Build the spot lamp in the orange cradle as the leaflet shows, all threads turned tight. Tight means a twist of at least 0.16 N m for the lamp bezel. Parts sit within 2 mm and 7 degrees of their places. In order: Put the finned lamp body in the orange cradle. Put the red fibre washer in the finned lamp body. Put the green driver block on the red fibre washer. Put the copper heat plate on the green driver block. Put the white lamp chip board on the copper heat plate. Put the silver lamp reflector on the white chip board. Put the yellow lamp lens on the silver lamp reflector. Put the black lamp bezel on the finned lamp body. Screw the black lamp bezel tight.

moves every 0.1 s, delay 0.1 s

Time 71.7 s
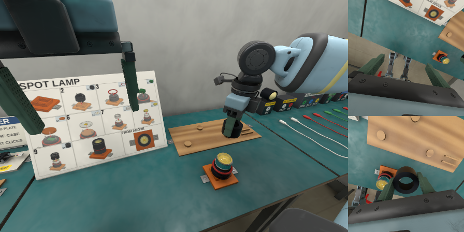C533 R548566332500600501566499575057e618521301 L472526289500600499589500547110e418505246

R478500458499483500500
R484506469499488500500
R491511482499493501500
R496509493
hold
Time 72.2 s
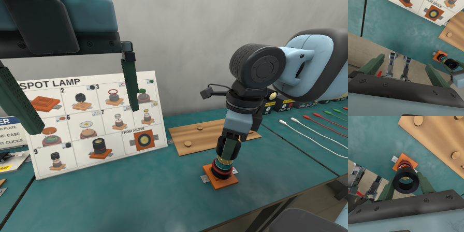C533 R539567313500600501544499590057e615516302 L472526289500600499589500547110e418505247

hold
hold
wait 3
R500507500e500505502
R501515499e501509503
R501519499
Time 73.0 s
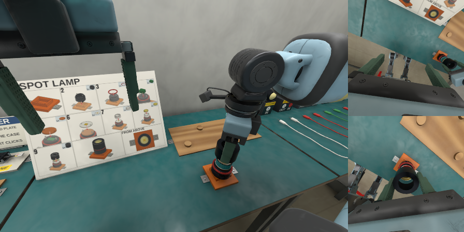C533 R538569313500600500544500590057e615517303 L472526289500600499589500547110e418505247

R500519500
R500515500
R500510500
R500505500
R500501500500500500510
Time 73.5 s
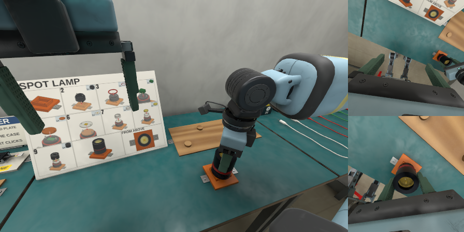C533 R538578313500600500544500590057e615521304 L472526289500600499589500547110e418505246

R500500500500500500506
hold
hold
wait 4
R500500501500500500489
hold
